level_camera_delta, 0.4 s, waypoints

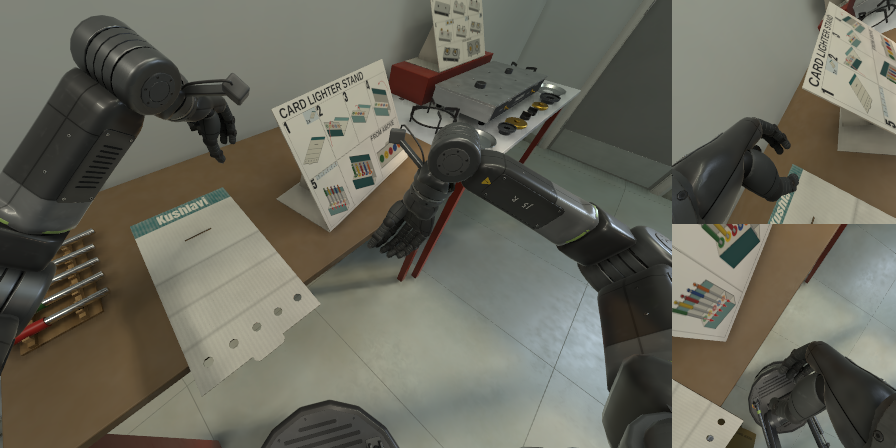R 97 410 312, -64 66 -39, 48 74 47, 37, tips 15 21 124, 21 73 125, 4 73 125, -12 74 122, -27 76 109. L -211 277 439, -4 99 16, 0 16 -99, 38, tips 15 -20 124, 24 -73 125, 7 -73 125, -10 -40 67, -22 -39 60. Base. Camera 490, 2 75 66, 100 -3 0

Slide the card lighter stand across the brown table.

R494520464454537495501t500500500i500500500m500500500r500499500l500500500 L500532478504511503501t499500500i500500499m500500500r500499500l500500500 B500500500
